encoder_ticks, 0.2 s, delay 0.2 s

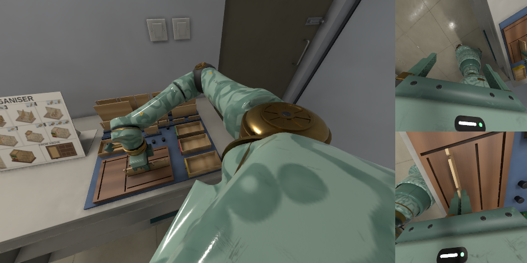R joints 91 49 -104 116 -129 90 -3, 416 -211 63, 0 -1 -100, 71 -70 0, 3. L joints 143 48 -110 112 160 -114 97, 402 219 361, 0 0 -100, 0 -100 0, 110. Torso joints 325. Base. Head -62 46. Camera 110 -71 542, 33 -61 -72, -88 -48 0
3084,2604,865,3367,580,3072,2015,3,3671,2591,793,3324,3867,755,3154,110,325,0,0,2048,1347,2569

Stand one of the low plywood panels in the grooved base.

3084,2594,859,3358,580,3081,2012,0,3671,2591,793,3324,3867,755,3154,110,325,0,0,2048,1347,2569
